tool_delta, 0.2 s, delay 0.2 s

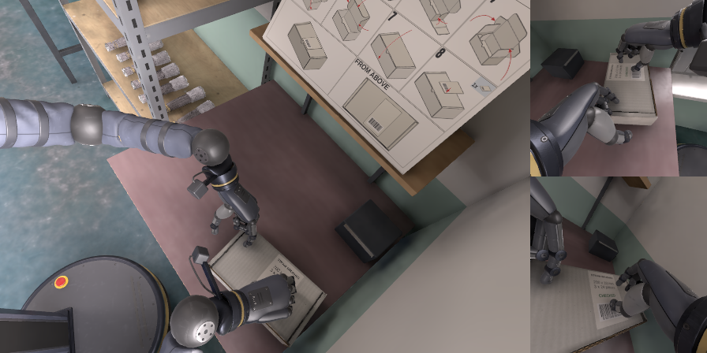R 111 649 71, 35 93 11, 89 -37 27, 17, tips 12 25 124, 15 70 126, 7 44 74, -10 40 66, -22 39 59. L 4 653 183, -23 88 -42, -94 -9 33, 41, tips 15 -8 124, 15 -85 125, 6 -44 74, -10 -40 66, -22 -39 59. Base. Camera 1528, 11 88 46, 99 -13 0

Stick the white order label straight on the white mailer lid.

R516524519500500500505t508495501i500500500m500500499r500500500l500500500 L497499507497500499501t500501500i500500501m499500500r500500500l500500500 B500500500
